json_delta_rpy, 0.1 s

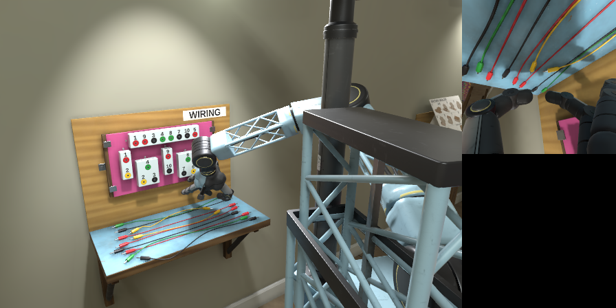R -244 783 824, 18 55 -82, -85 51 16, 21, tips 0 -23 158, 30 122 159, 0 21 160, -30 124 157. Base. Camera -377 -357 1342, 17 94 -29, 98 -18 -1

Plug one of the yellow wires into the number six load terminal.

{"arm": {"position": {"x": 0.5, "y": 0.5, "z": -5.7}, "rotation": {"roll": -0.2, "pitch": -0.2, "yaw": 0.7}, "grip": 0.16, "thumb": {"thumb_x": 0.0, "thumb_y": -1.8, "thumb_z": -0.1}, "middle": {"middle_x": 0.0, "middle_y": 0.9, "middle_z": -0.9}}}
